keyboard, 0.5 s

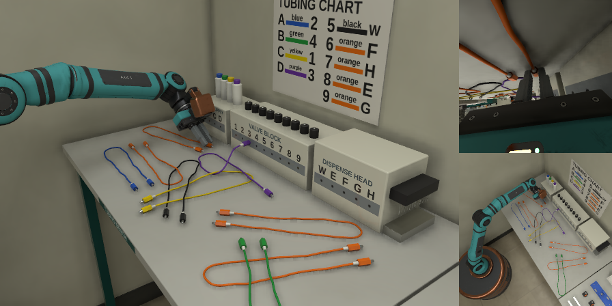R -92 516 1224, 53 70 -49, 68 0 74, 13. Camera 1384, -1 42 91, 100 3 0

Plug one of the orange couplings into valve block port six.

> a2 r70 s18 q5 x13
